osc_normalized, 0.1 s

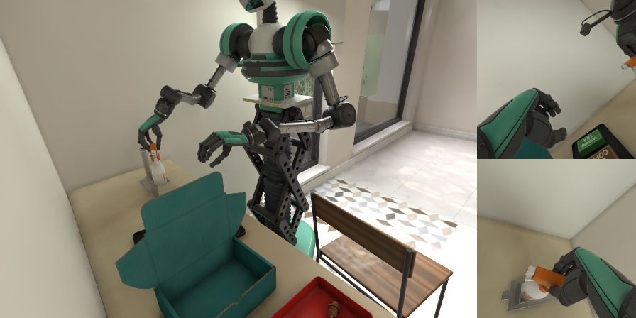R 552 -116 210, 2 2 -100, 85 -53 0, 18, tips 10 29 124, 21 60 124, 5 64 126, -12 67 123, -27 60 110. L 495 210 241, 68 -19 -71, -68 20 -71, 30, tips 15 -24 125, 21 -69 125, 4 -69 125, -13 -69 121, -27 -71 109. Base. Camera 847 852 571, -54 -73 -42, -78 62 -7

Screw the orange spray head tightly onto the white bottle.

[-0.003, 0.004, 0.001, 0.014, 0.003, -0.046, 0.94, 0.009, 0.004, -0.003, 0.000, 0.000, 0.000, 0.000, 0.000, 0.000, 0.000, 0.000, 0.000, 0.000, 0.000, 0.000, 0.000, 0.000, 0.000, 0.000, 0.000, 0.000, 0.37, 0.000, 0.000, 0.000, 0.000, 0.000, 0.000, 0.000, 0.000, 0.000, 0.000, 0.000, 0.000, 0.000, 0.000, 0.000, 0.000, 0.000, 0.000]
